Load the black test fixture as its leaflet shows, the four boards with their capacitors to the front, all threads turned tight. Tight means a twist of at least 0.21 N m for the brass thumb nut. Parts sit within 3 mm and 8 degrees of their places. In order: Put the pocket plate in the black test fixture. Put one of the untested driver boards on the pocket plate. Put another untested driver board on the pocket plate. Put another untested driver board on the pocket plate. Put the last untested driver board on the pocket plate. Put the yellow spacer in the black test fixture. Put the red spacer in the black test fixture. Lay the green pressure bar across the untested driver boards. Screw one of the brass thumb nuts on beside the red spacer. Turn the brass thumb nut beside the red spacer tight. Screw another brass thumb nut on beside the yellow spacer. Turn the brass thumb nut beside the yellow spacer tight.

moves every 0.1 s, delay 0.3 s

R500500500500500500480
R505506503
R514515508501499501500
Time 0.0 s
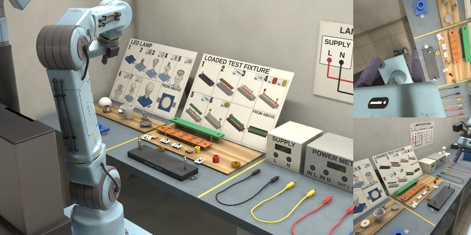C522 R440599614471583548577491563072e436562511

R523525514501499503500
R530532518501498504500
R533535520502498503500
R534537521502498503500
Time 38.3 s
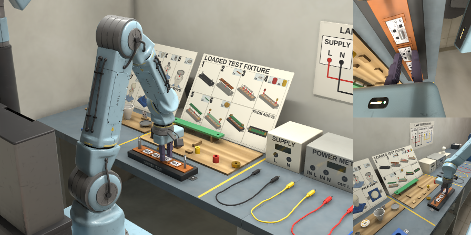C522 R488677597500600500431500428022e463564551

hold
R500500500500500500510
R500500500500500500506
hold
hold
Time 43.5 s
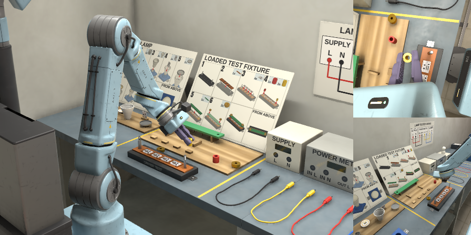C522 R510660594566570472462500408016e455564556

R500508497
R500504499
R500502501
hold
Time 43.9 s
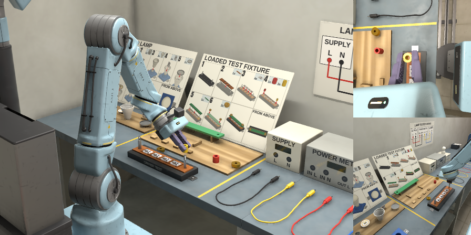C522 R506661582561568459445500416016e455564555

hold
hold
R500502500
R500504500
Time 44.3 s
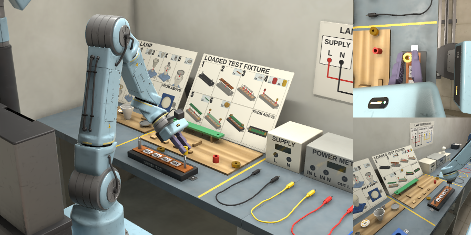C522 R506662582561568460445500416016e455564556

R500505500
R500506499
R500508499
R500511500
R500513501
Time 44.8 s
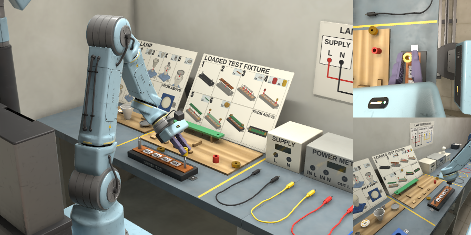C522 R506663582561568460445500416016e456564557

R500514500
R500515500
R500514500
R500511500
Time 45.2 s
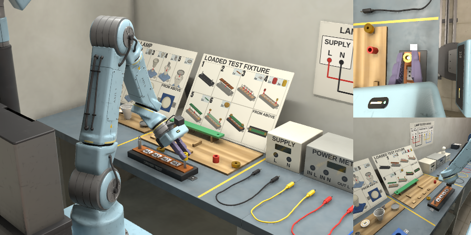C522 R506667582561568460445500416016e457566561

R500507500
R500504500
hold
hold
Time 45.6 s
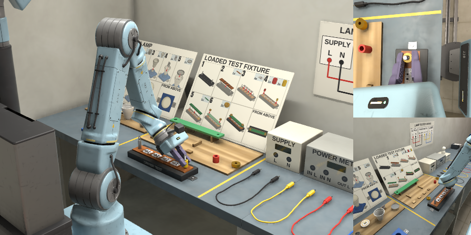C522 R506673582561568459445500416016e460568566

R500500500500500500510
R500500500500500500507
hold
hold
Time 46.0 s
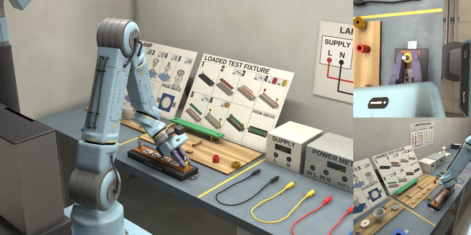C522 R506675582562568460445500416016e460568567

hold
hold
R499499499
R499498498
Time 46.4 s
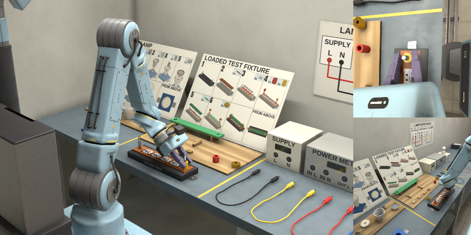C522 R506675582562568460445500416023e460568567

R500491499
R501483500
R502475501
R506472505500501500507
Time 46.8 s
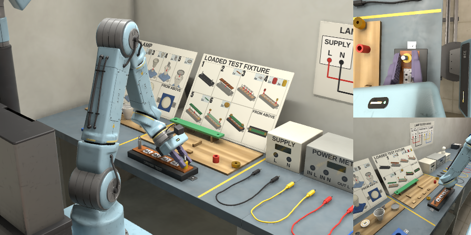C522 R506674582562568460445500416023e460568567

R518481513500502500500
R530493522500504500500
R536503527500505500500
R536508527500505500500
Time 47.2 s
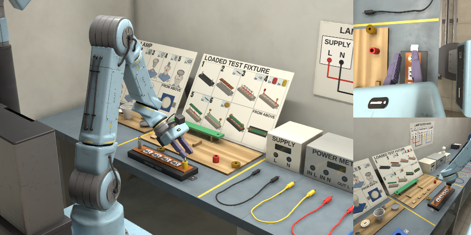C522 R507664583561568459445500417027e456565559

R536513526500505500500
R532516523500504499500
R521519515500502499500
R511520508
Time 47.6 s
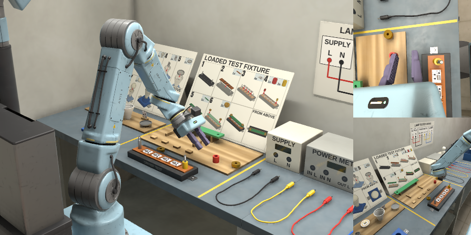C522 R521664593558568455439500421030e464570568

R503513502500500500500
R500506500
hold
hold
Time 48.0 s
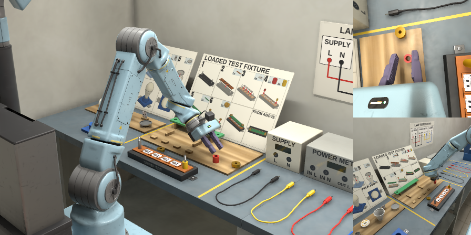C522 R531672601557567453436500423030e472577579

hold
R500507500
R500513500
R500514501
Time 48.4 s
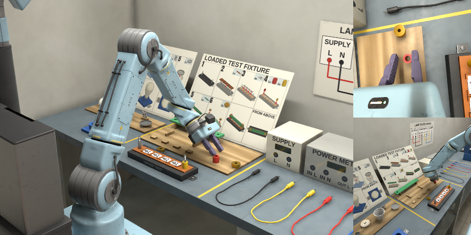C522 R531673601557567452436500423030e472578580

R500511500501500500485
R501507501
R502503501500500500500
R501501502
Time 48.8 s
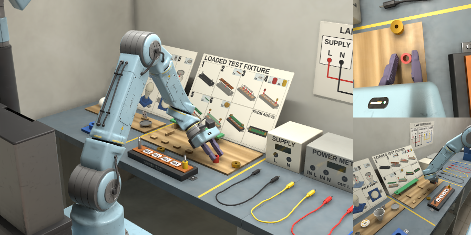C522 R531678601557567453436500423030e474580582

hold
hold
R500501500500500500493
R500501500500500500504
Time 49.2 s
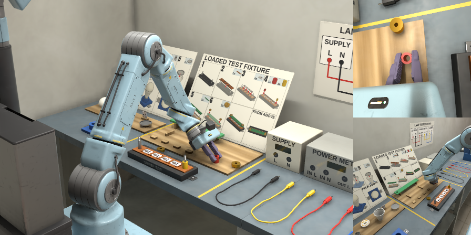C522 R531679601557568453436500423020e474581584

hold
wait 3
R500492500
R499484501501501500500
R493481503509507499500
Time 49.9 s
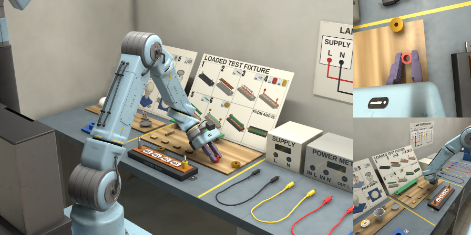C522 R531679601557567453436501423020e474581584

R487483505517514498500
R480488507524522499500
R476493509529528500500
R474495511530531500500
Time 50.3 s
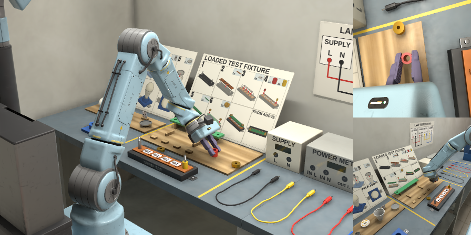C522 R529673602554571455430508429020e472578580

R473494511528533502500
R472494511526535504500
R473494510524536506500
R473494510522536508500
